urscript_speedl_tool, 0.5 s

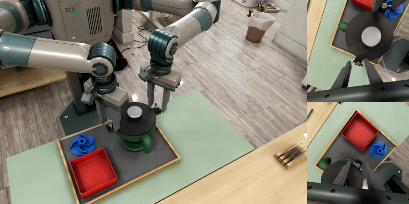R -117 612 488, 0 100 0, -86 0 50, 44. L 45 612 577, 0 100 0, -87 0 49, 44. Base. Camera 781, 4 72 70, 100 -5 0

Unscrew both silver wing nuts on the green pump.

speedl(in_tool([0.000, 0.000, 0.000, 0.00, 0.00, 0.76]), a=5) # right
rq_move(205) # right
speedl(in_tool([-0.001, 0.000, 0.000, 0.00, 0.00, 0.76]), a=5) # left
rq_move(195) # left
set_base([0.000, 0.000, 0.000])
